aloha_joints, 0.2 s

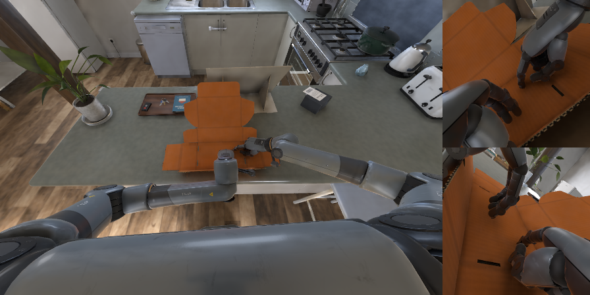R joints 21 64 -56 109 75 -22 -26, 491 -159 -3, 11 18 -98, 51 84 21, 0, tips 36 77 94, 30 111 120, 6 40 65, -13 37 59. L joints 30 25 -79 111 -4 -86 86, 412 -56 36, 1 -1 -100, -100 6 -1, 65, tips 17 1 122, 27 -80 125, 6 -80 124, -16 -80 121. Torso joints 809. Base. Head -4 57. Camera 117 -5 651, 54 -4 -84, -7 -100 0
[0.525, 0.440, -1.382, 1.934, -0.070, -1.495, 1.505, 0.67, 0.017, 0.001, 0.122, 0.027, -0.080, 0.125, 0.006, -0.080, 0.124, -0.016, -0.080, 0.121, 0.372, 1.111, -0.985, 1.899, 1.314, -0.378, -0.454, 0.00, 0.036, 0.077, 0.094, 0.030, 0.111, 0.120, 0.006, 0.040, 0.065, -0.013, 0.037, 0.059, 0.809, 0.000, 0.000, 0.000, -0.065, 1.000]

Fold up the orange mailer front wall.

[0.528, 0.428, -1.359, 1.934, -0.053, -1.525, 1.508, 0.61, 0.017, -0.006, 0.123, 0.026, -0.080, 0.125, 0.006, -0.080, 0.124, -0.016, -0.080, 0.121, 0.382, 1.091, -1.000, 1.879, 1.266, -0.414, -0.417, 0.00, 0.036, 0.077, 0.094, 0.029, 0.102, 0.124, 0.006, 0.040, 0.065, -0.013, 0.037, 0.059, 0.809, 0.000, 0.000, -0.001, -0.065, 1.000]
